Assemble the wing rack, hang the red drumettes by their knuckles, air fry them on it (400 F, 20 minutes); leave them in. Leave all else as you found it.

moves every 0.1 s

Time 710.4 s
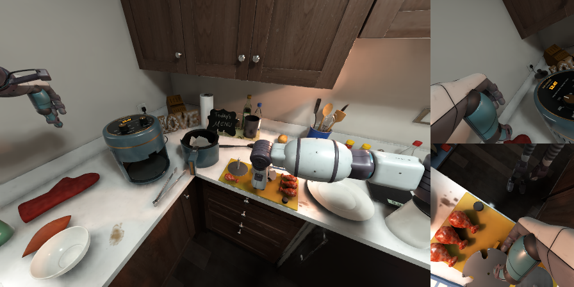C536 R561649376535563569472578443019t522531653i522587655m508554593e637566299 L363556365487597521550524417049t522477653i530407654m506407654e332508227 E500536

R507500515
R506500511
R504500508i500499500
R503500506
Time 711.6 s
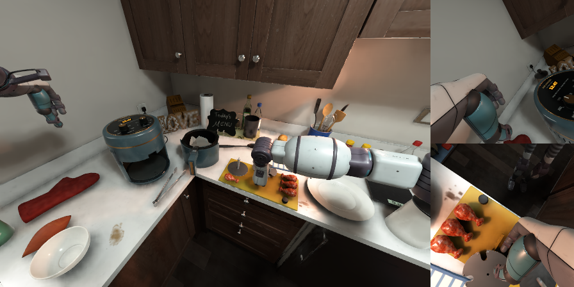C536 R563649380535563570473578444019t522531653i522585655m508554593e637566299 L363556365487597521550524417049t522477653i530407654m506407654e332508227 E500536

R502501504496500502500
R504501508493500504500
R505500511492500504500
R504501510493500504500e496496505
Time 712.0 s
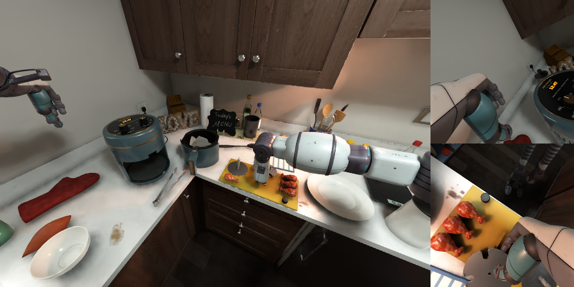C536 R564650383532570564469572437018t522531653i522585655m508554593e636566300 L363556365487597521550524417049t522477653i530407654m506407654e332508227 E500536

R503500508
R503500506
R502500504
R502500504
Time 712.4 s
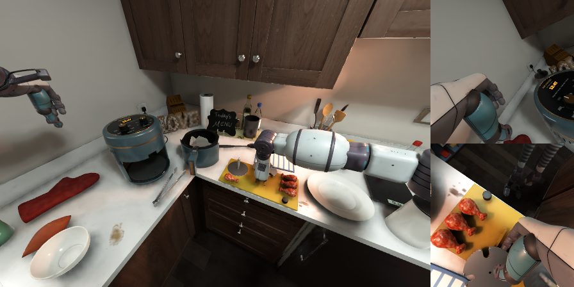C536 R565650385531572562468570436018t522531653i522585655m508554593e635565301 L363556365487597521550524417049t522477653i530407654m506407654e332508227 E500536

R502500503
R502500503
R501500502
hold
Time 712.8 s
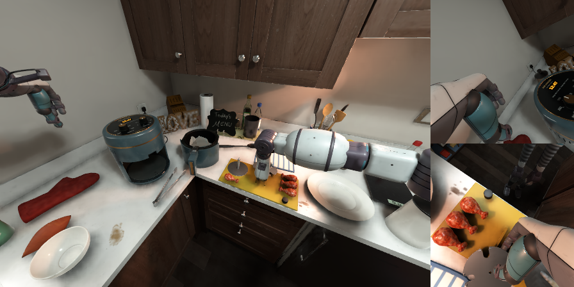C536 R566650386531572562468570436018t522531653i523585655m508554593e635565301 L363556365487597521550524417049t522477653i530407654m506407654e332508226 E500536

Ri500500499
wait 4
R500497500501500499500
R500494501502500499500i500500501
R500491501505500498500
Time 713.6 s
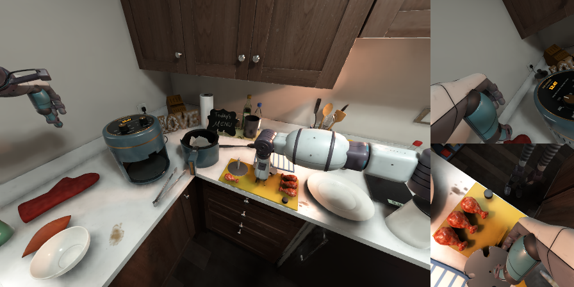C536 R566649386531571564469571437019t522531653i523586654m508554593e635564301 L363556365487597521550524417049t522477653i530407654m506407654e332508226 E500536

R501489501508500496500
R501488501510500494500
R501487502512500494500i500498500
R501488502513500494500
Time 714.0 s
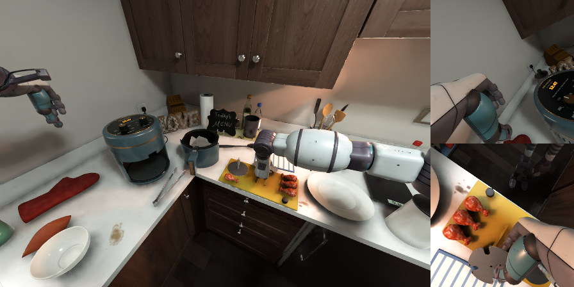C536 R566644387536560572474580446019t522531653i523586655m508554593e636563300 L363556365487597521550524417049t522477653i530407654m506407654e332508227 E500536

R502489502513500494500
R501491502512500494500
R501494502510500495500i500499499
hold
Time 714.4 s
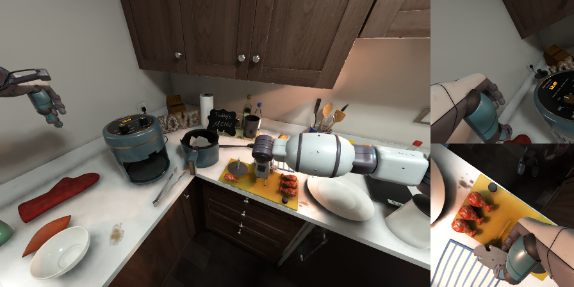C536 R567639388540544581481590461018t522531653i523585655m508554593e637563299 L363556365487597521550524417049t522477653i530407654m506407654e332508227 E500536

Ri499499499
hold
hold
Rt500502500i500501500
Rt500505500
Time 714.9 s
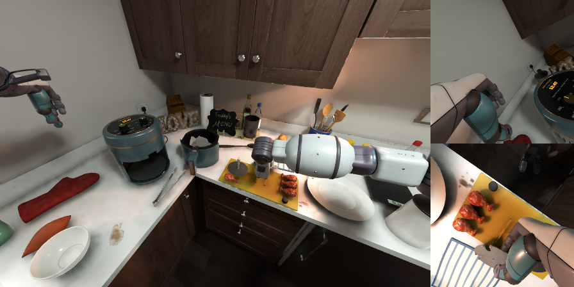C536 R567639388540543581481590462017t522532653i523585654m508554593e637563299 L363556365487597521550524417049t522477653i530407654m506407654e332508226 E500536

Ri500501500
Rt500504500i500501500
Rt500504500
hold
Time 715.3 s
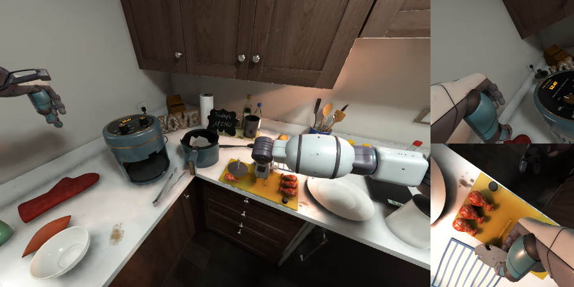C536 R567639388540543581481590462013t522537653i523587655m508554593e637563299 L363556365487597521550524417049t522477653i530407654m506407654e332508226 E500536

Rt499503500i499501500
Rt499503500
Rt500503500
Rt500503500
Rt500503500
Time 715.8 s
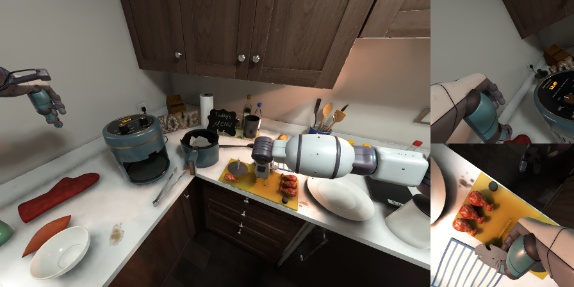C536 R567639388540543581481590462009t522541653i522588655m508554593e637563299 L363556365487597521550524417049t522477653i530407654m506407654e332508226 E500536

Rt500503500
Rt500503500
Rt500503500
Rt500503500
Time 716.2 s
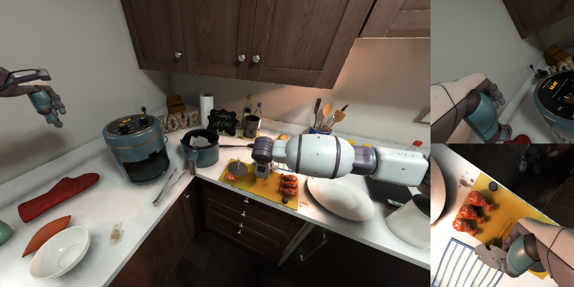C536 R567639388540543581481590462006t522545653i522588655m508554593e637563299 L363556365487597521550524417049t522477653i530407654m506407654e332508226 E500536

Rt500503500
Rt500503500
Rt499503500
Rt499503500
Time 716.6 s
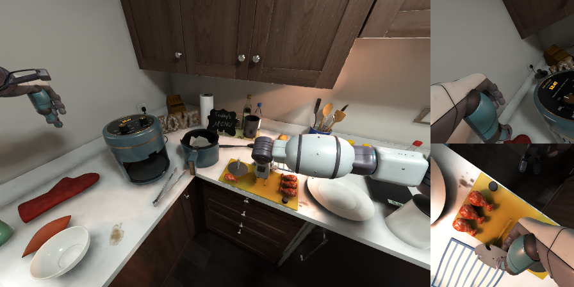C536 R567639388540543581481590462002t522548653i522588655m508554593e637563299 L363556365487597521550524417049t522477653i530407654m506407654e332508226 E500536

Rt500503500
Rt500501499i500497500m500500499
Rt501505497i501492498m500500497
Rt501510495i502486497m500499496
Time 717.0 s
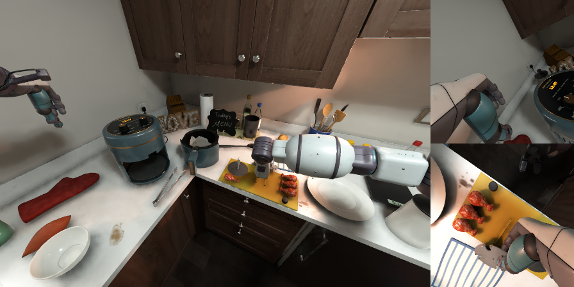C536 R567639388540543581481590462000t522552652i523585654m508554592e637563299 L363556365487597521550524417049t522477653i530407654m506407654e332508226 E500536

Rt501512496i502486497m500500496
Rt501508497m500500496
Rt501506498m500500496
Rt501506498i501493498m500500496
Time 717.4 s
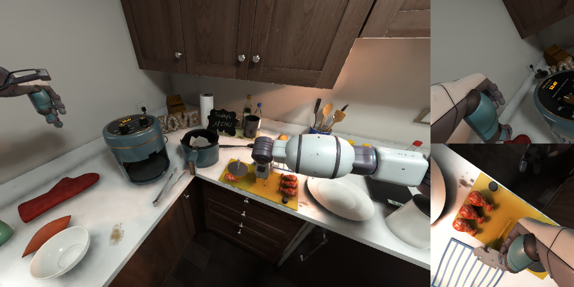C536 R567639388540543581481590462000t522559650i524577653m508554586e637563299 L363556365487597521550524417049t522477653i530407654m506407654e332508226 E500536

Rm500500496
Ri501492498m500500496
Rt500507498m500500496
hold
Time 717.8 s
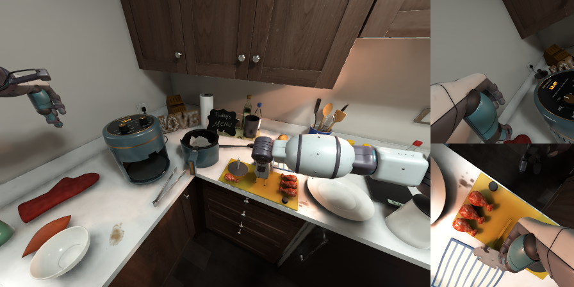C536 R567639388540543581481590462000t522559650i524577653m509554581e637563299 L363556365487597521550524417049t522477653i530407654m506407654e332508226 E500536

Rm500501498
R500498500504500498500t501507497i501491497m500502498
R500497500508500496500
R500497499512500494500
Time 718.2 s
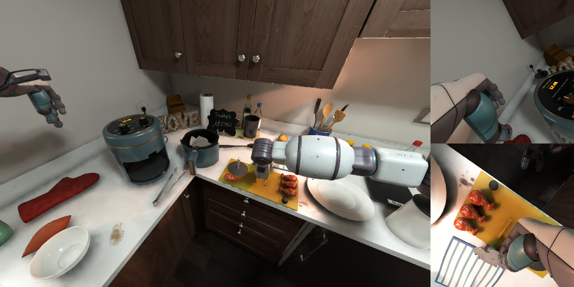C536 R567638388541538583484593466000t522559650i524577653m509556579e637563299 L363556365487597521550524417049t522477653i530407654m506407654e332508226 E500536

R500497499515500493500t501508497e497504502
R499496498514499494500
R498494499512497496500
R497492499512494498500
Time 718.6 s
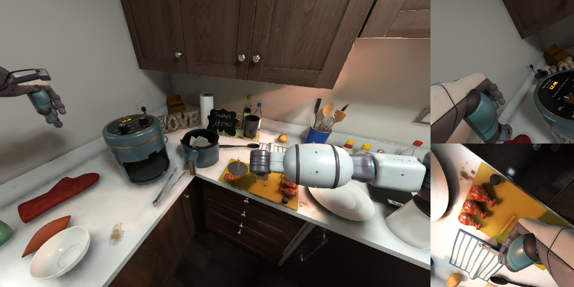C536 R567635388542519589491598483000t522558651i524577653m509556578e637565299 L363556365487597521550524417049t522477653i530407654m506407654e332508226 E500536

R497490499513492498500
R497489498515491498500
R496489499516490498500t501505498i501495499
R495491499516490498500
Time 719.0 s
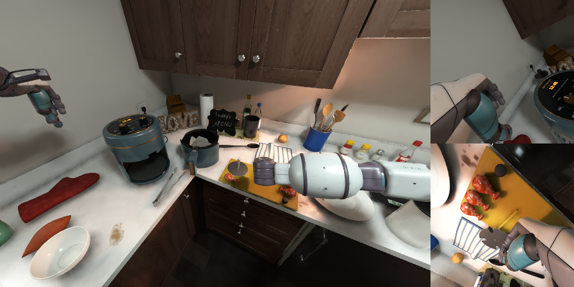C536 R565630388531500595494600502000t522561650i524575652m509556578e641566294 L363556365487597521550524417049t522477653i530407654m506407654e332508227 E500536

R492491499515490498500t500491504i499507503m500498515
R490492499512488498500t499491503i499503502
R487492499508485499500i500500502
R486493499504483500500t500497501i500496500m500501503e512492486
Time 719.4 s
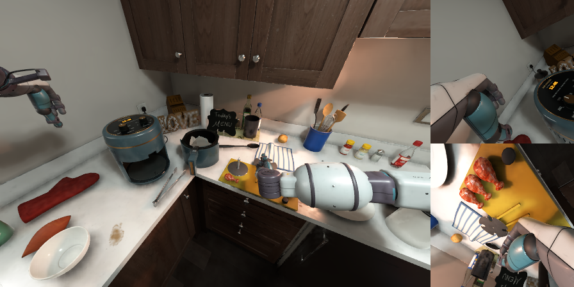C536 R560626388515483597495598518000t521553653i524579655m509554593e644568290 L363556365488597521550524417049t522477653i530407654m506407654e332508226 E500536

R486495499502483500500i500495500e512489487
R490497499501488500500i500494500
Ri501495500
Ri501494500
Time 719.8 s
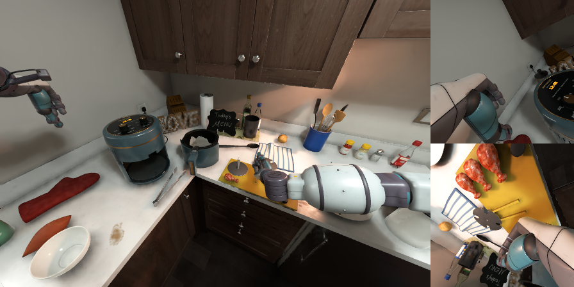C536 R555625388500481598491598519000t521552653i524572655m509554593e647565287 L363556365487597521550524417049t522477653i530407654m506407654e332508227 E500536

Rt500496500i500497500
R502502503496502501500t500493500i500501500
R506505507490505501500t500490500i499506500
R511508512482508502500t500489500i499509500
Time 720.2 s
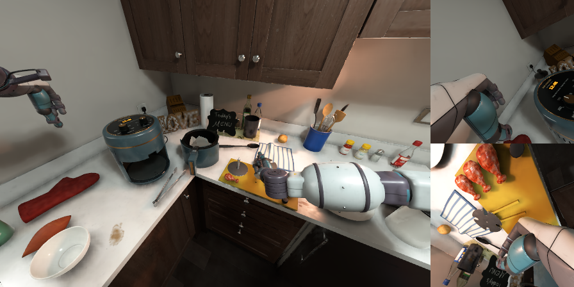C536 R556626389502487599491599513000t521545653i524572655m509555593e647564287 L363556365487597521550524417049t522477653i530407654m506407654e332508227 E500536

R514511516477511503500t500488500i499511500
R516513519474512504500t500489500i499510500
R516513520473513504500
R517512521473513504500e481480524
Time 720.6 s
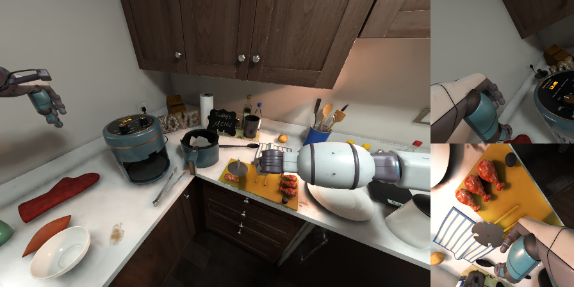C536 R564633396518520596486598483016t521532653i523584655m509555593e643557294 L363556365487597521550524417049t522477653i530407654m506407654e332508227 E500536

R516513521473513503500
R515512520474512503500
R514512518476511503500
R511508515481509503500
